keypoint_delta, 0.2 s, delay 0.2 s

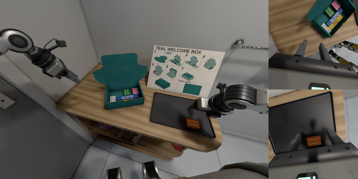R 334 406 242, 8 94 33, 97 0 -24, 82. L -286 279 347, 32 91 28, 66 0 -75, 40. Base. Head -8 46. Camera 491, 0 72 70, 100 0 0

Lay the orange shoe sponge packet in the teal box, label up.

R484533471502499502501499499 L500500500 B500500500 E499499
